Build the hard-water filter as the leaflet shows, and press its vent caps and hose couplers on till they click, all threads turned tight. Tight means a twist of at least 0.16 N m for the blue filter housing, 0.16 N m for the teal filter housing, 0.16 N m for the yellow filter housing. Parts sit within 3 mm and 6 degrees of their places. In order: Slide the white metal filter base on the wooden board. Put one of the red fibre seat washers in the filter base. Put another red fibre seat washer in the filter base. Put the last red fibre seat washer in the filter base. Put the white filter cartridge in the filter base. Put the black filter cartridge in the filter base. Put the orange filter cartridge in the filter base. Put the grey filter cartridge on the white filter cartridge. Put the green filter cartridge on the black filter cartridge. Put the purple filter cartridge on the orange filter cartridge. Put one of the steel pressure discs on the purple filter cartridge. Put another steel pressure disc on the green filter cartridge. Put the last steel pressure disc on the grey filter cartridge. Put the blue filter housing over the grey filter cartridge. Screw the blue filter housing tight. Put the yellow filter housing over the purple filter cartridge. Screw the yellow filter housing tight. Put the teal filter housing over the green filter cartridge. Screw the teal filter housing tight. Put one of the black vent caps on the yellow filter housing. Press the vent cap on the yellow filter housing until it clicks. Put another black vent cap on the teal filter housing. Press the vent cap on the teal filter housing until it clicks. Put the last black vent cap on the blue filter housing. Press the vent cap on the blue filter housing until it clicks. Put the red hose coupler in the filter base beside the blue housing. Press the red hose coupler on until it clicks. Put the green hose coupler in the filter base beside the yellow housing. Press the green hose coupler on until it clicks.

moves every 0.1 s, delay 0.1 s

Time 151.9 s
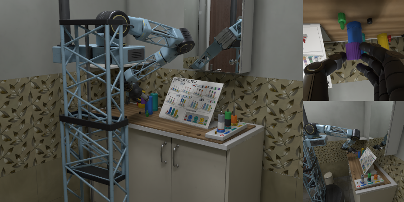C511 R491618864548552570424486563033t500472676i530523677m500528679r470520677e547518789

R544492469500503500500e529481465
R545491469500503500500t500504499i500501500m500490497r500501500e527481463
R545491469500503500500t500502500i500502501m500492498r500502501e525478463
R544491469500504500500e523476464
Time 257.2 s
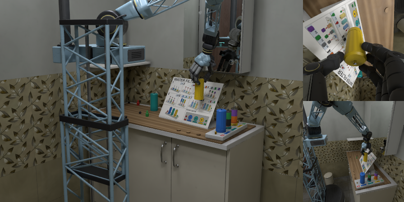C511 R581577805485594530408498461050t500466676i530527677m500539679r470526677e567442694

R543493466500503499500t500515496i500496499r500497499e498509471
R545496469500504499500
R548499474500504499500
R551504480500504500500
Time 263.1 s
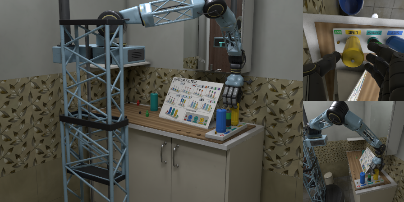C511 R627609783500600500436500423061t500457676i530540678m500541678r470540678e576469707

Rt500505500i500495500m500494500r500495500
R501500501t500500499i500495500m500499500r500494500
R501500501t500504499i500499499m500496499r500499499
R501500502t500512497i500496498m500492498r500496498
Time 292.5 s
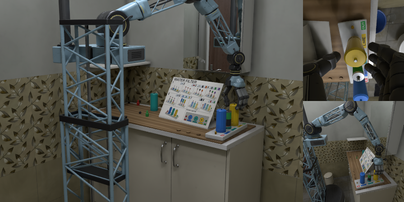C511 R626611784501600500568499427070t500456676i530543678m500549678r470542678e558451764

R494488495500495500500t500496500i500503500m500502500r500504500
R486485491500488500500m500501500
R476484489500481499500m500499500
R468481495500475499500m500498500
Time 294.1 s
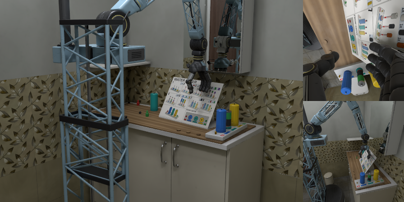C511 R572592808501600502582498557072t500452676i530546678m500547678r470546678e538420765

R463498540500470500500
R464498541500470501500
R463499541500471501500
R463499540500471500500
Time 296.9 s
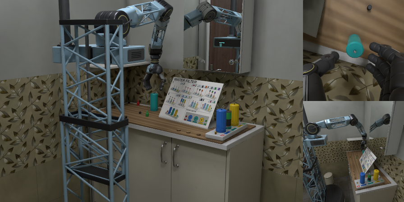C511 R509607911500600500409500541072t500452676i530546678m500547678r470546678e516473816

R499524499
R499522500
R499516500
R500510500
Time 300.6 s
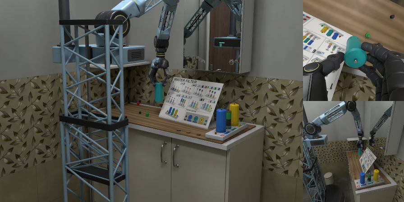C511 R518591860497600499408498540049t500467675i530526677m500540679r470525677e531435788

R539493459e524490463
R540494461e521490464
R540493462500500500500e518490465
R539494461e517491465
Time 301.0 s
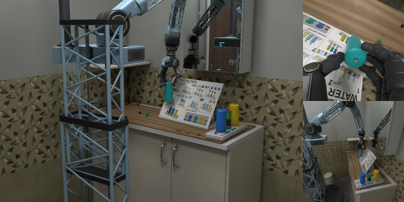C511 R535588843497600499408497540049t500467675i530526677m500540679r470525677e540430773

R541494461e516492464
R541495460500500499500e515493464
R540494461
R539494461
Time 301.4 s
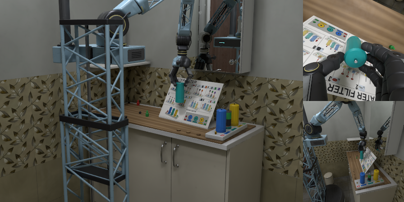C511 R552585826497600499408498540049t500467675i530526677m500540679r470525677e547426757

R540494461
R541494461
R541494461500501499500t500515496m500478495r500497498
R540494461e509499463
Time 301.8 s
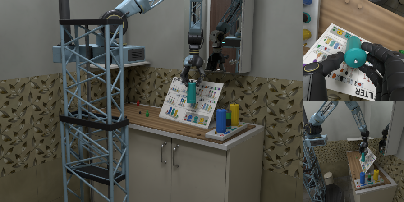C511 R569583810498600499408498540049t500467675i530526677m500540679r470525677e552424741

R539494461e509501462
R540495461e508502463
R540495461500500499500e507502465
R540494461
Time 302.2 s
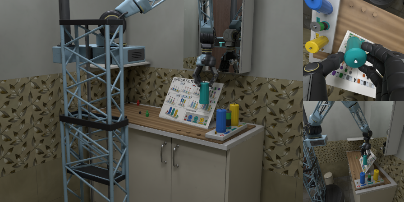C511 R586581793498600500409499540049t500467675i530526677m500540679r470525676e556424726

R540494461
R540495461
R539496462501500499500
R537496465
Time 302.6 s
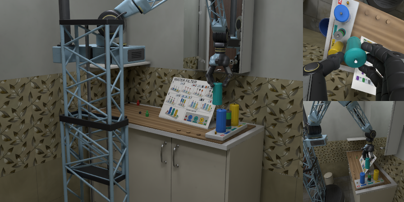C511 R603578776499600500409499540049t500467675i530526677m500540679r470525676e559426711

R529500471
R520504480
R510504491
hold
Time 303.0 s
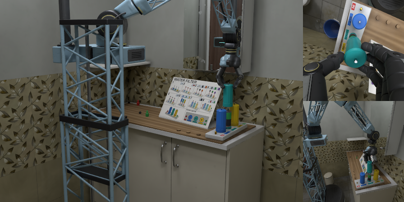C511 R615579765499600501408499540049t500467675i530526677m500540679r470524676e561429702

hold
hold
R500500500
R501502501
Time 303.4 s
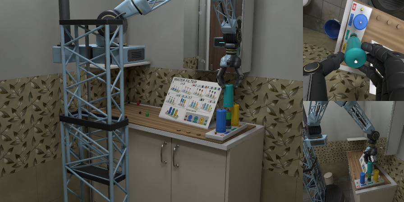C511 R615579765500600500408500540049t500467675i530526677m500540679r470524676e561430701

R502505502499500502500
R502509503
R501511502
R500511501e505510499
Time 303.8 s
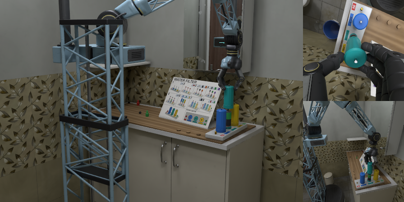C511 R615582766498600500409498540049t500467675i530526677m500540679r470524676e562432702

R499511500e505510498
R500512499e505509501
R501512500e504507503
R499515501e505509504
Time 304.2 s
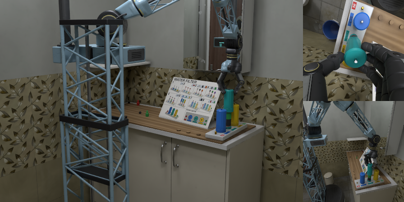C511 R616587766498600499409498540049t500467675i530526677m500540679r470524676e564436703

R499520500e507513504
R500524500e508516505
R500526499e508517505
R499525500e508517506
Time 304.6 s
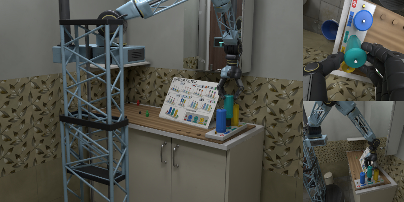C511 R615596766498600499408498540049t500467675i530526677m500540679r470524676e567442704

R500524501e507516506
R500522500t500514497i500495499r500498500e506514506
R500519499
R499514500
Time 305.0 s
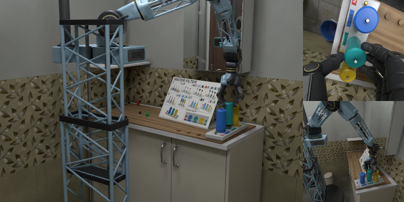C511 R616606766498600499408498540049t500467675i530525677m500539679r470524676e570449707

R499509500
R500505500
R500502500
hold
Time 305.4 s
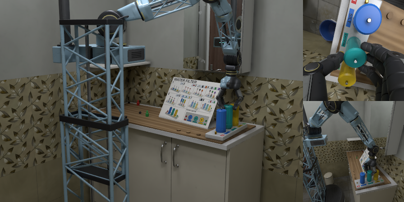C511 R615610766498600500409498540049t500467676i530525677m500539679r470524676e572452708

hold
R500501499500513500500i500497499r500499500
R500502499500528501500
R499502499500541501500
R499501498500548500500
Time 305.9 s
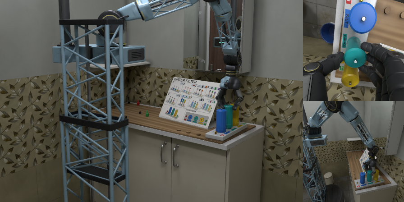C511 R615610766498600500418498557049t500467676i530525676m500539679r470524676e571450710

R499502498499551500500
R498502498499552500500
R498501499500553501500
R498502499500554501500
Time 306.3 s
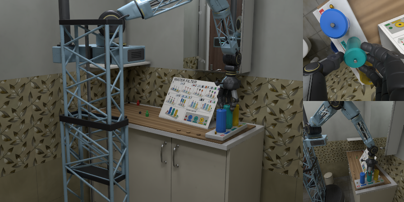C511 R615610765499600502475498597049t500467676i530525676m500539679r470524676e568445720

R498502499499555500500
R498501499499555500500t500513497m500479495
R498502500499555500500e492495526
R498502500500555500500
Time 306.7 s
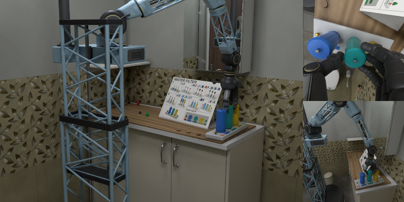C511 R614610765500600502552498586049t500467676i530525676m500539679r470524676e565441731

R498501500500555500500
R498502501499555501500
R499502501499555501500
R499501501499555500500
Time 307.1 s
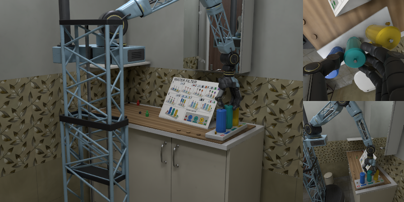C511 R613610766501600502597498523049t500466676i530525676m500539679r470524676e561439742

R499502501499555500500
R499502501499555500500i500498499m500480495
R499501501499555500500
R500502501499554500500
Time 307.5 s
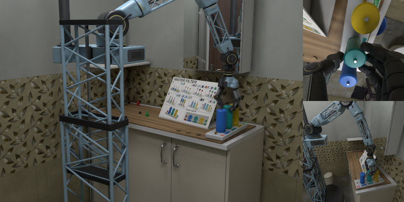C511 R613610767502600500584498446049t500466676i530525676m500539679r470524676e556440756

R500502501499554500500
R500501501499555500500
R501502500499554500500t500515496
R501502500499553500500
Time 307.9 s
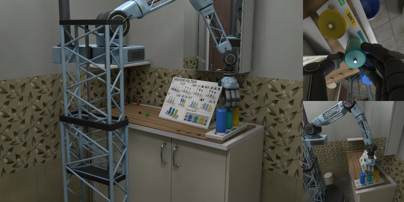C511 R614610767502600499521498402049t500466676i530525676m500539679r470524676e551443769

R501501500499552500500
R501502500499550500500
R501502499499549500500
R501501499499550500500i500497499m500479495
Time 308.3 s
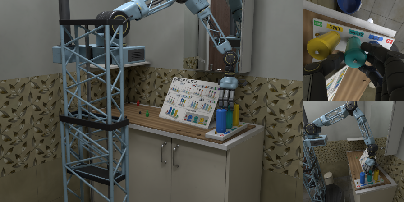C511 R615610767500600498448498415049t500466676i530525676m500539678r470524676e546448780

R501501499499550500500t500515496r500498499
R500502498499550500500e487521526
R500502498499548500500e482532535
R501501499499541500500e484528529
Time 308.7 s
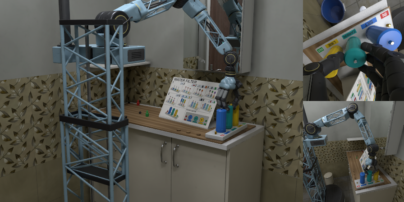C511 R615610767499600499404499471049t500466676i530525676m500539678r470524676e542455789

R500501499500532500500
R500501499500519501500
hold
hold
